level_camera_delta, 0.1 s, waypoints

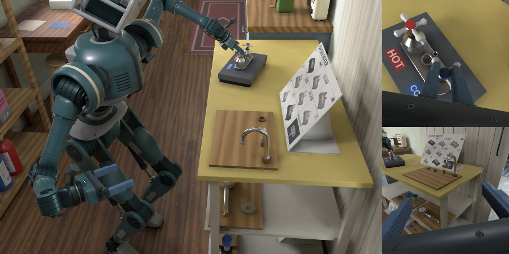R -242 769 797, 84 7 54, 54 -23 -81, 110. L 207 804 1678, 66 71 24, 34 1 -94, 19. Base. Camera 952, -3 60 80, 100 5 0

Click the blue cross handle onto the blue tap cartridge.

R500501500 L500512499500500499482 B500500500
